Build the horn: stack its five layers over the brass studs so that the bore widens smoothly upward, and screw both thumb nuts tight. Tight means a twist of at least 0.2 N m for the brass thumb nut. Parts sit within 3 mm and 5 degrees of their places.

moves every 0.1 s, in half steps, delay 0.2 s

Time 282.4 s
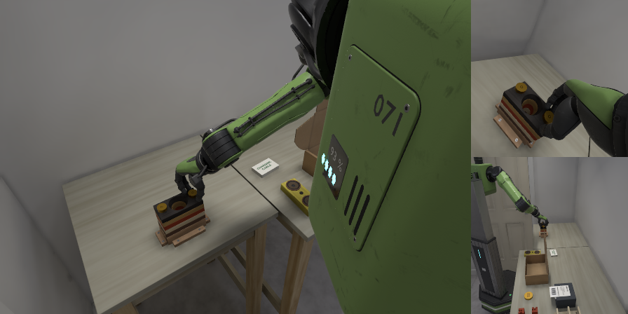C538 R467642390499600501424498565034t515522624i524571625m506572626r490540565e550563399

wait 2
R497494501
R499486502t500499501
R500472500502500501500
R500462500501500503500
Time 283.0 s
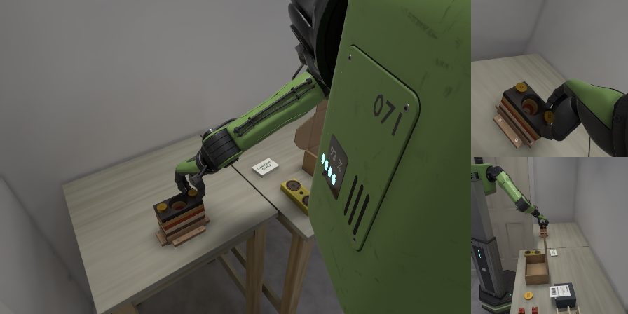C538 R467641390498600501424498565035t515522624i524572625m506572626r490540566e549561400

R498466499501498503500
R501480498
R501492498t500501499
hold
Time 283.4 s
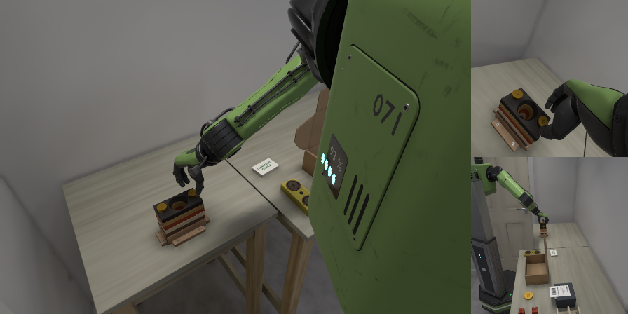C538 R467634390497600502424496565036t515521625i524572625m506572626r490540566e545552406

R500498500
hold
hold
B500500502
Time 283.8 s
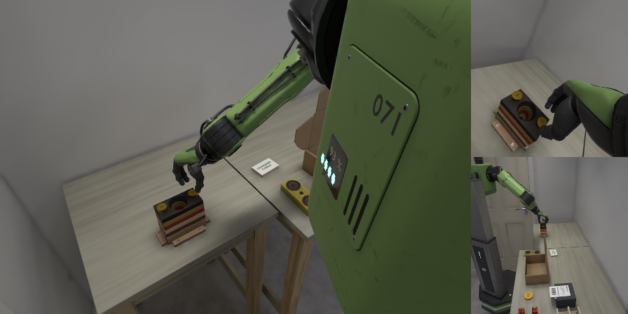C538 R467634390497600502424496565035t515522624i524572625m506572626r490540566e544551406

B504500511
B511500527
B516501541
R491502496 B516501544
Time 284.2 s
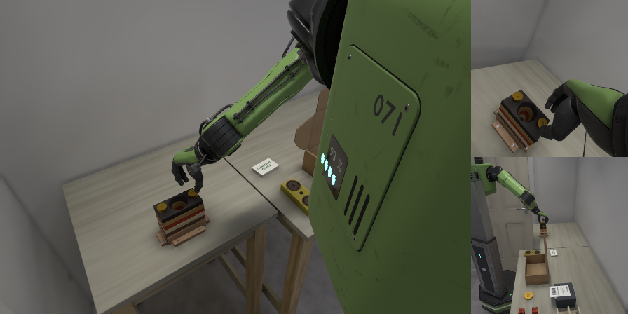C538 R464633388496600502422496563035t515522624i524572625m506572626r490540566e538551406

B512500533
B506500514
R512496503
hold
